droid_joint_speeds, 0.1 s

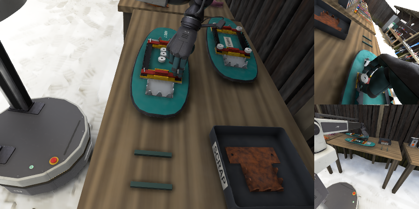R joints -2 85 272 -35 -99 111, 773 -84 924, -1 0 -100, -34 -94 1, 24, tips 15 27 122, 24 65 123, 6 67 123, -8 28 65, -17 31 56. Torso joints 692. Base. Camera 705 -640 1338, 1 68 -73, 99 10 10

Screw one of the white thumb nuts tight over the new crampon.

[0.01, -0.04, -0.224, -0.17, 1.24, -1.60, 0.65, 0.000, 0.000, 0.000, 0.011, 0.006, 0.000, 0.000, 0.000, 0.000, 0.000, 0.000, 0.010, 0.000, 0.000, 0.030, 0.000, 0.000, 0.000, 0.00]
